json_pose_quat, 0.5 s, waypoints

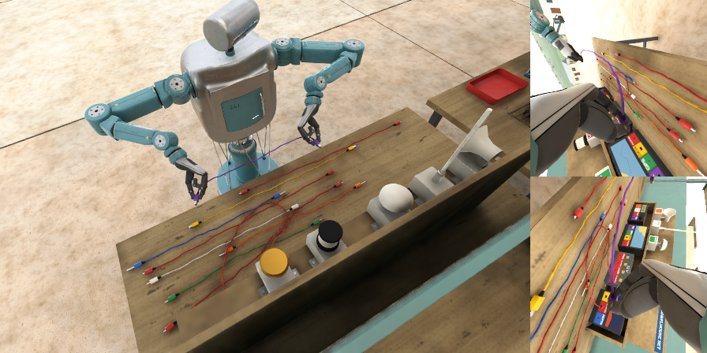R 498 -348 172, 68 -40 -62, 51 86 0, 3, tips 14 33 125, 16 57 126, 7 45 63. L 498 153 172, 79 10 -61, 0 99 15, 2, tips 16 -35 124, 16 -59 125, 7 -45 63. Base. Camera 1093 -323 995, -54 22 -81, 47 88 -7
{"right": {"position": [0.498, -0.348, 0.172], "rotation": [0.424, 0.237, 0.867, -0.115], "gripper": 0.003, "thumb": [0.014, 0.033, 0.125], "index": [0.016, 0.057, 0.126], "middle": [0.007, 0.045, 0.063]}, "left": {"position": [0.498, 0.153, 0.172], "rotation": [0.438, 0.034, 0.895, 0.070], "gripper": 0.002, "thumb": [0.016, -0.035, 0.124], "index": [0.016, -0.059, 0.125], "middle": [0.007, -0.045, 0.063]}, "base": [0.000, 0.000, 0.000]}

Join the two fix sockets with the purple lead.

{"right": {"gripper": 0.000, "thumb": [0.017, 0.051, 0.119], "index": [0.019, 0.040, 0.119]}, "left": {"rotation": [0.438, 0.033, 0.896, 0.070], "gripper": 0.000, "thumb": [0.016, -0.049, 0.119], "index": [0.018, -0.045, 0.120], "middle": [0.007, -0.045, 0.062]}, "base": [0.005, 0.016, 0.000]}
